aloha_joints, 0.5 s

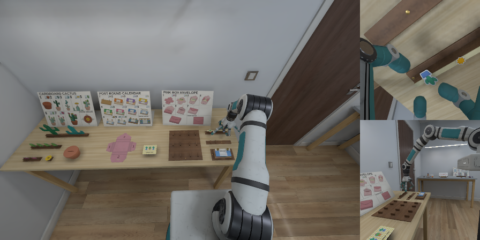R joints 18 64 74 0 42 -18, 667 -196 53, 0 0 -100, 100 0 0, 49, tips 0 -32 133, 113 -37 129, 19 26 133, -19 27 133, -113 -36 129. Torso joints 797. Base. Camera 22 184 936, 66 -2 -75, -3 -100 0
[0.314, 1.119, 1.285, 0.003, 0.734, -0.314, 0.31, 0.000, -0.032, 0.133, 0.113, -0.037, 0.129, 0.019, 0.026, 0.133, -0.019, 0.027, 0.133, -0.113, -0.036, 0.129, 0.797, 0.000, 0.000, 0.000]

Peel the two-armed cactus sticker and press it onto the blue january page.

[0.311, 1.171, 1.247, 0.002, 0.719, -0.311, 0.31, 0.000, -0.032, 0.133, 0.113, -0.037, 0.129, 0.019, 0.027, 0.134, -0.019, 0.027, 0.133, -0.113, -0.036, 0.130, 0.797, 0.000, 0.000, 0.000]
